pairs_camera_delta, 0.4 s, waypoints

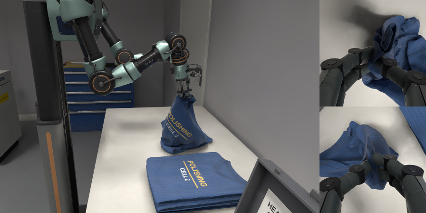R 116 -56 1000, 24 81 53, -33 58 -74, 0, tips 0 -9 146, 12 6 148, -12 12 145. L 146 -59 1319, 9 98 18, 50 11 -86, 0, tips 0 9 146, 12 -5 147, -12 -5 147. Base. Camera 559, 2 -95 -31

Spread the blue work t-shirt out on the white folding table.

R: position x=+14 y=+10 z=-17 rotation rx=-0.4 ry=+9.7 rz=+5.9 grip=-1 thumb thumb_x=+0 thumb_y=+29 thumb_z=-18 index index_x=+0 index_y=-27 index_z=-15 middle middle_x=+0 middle_y=-19 middle_z=-8 | L: position x=-12 y=-35 z=+22 rotation rx=+0.6 ry=-11.4 rz=-4.7 thumb thumb_x=+0 thumb_y=-29 thumb_z=-18 index index_x=+0 index_y=+23 index_z=-13 middle middle_x=+0 middle_y=+22 middle_z=-12 | base forward=+0 left=+0 turn_left=-0.1
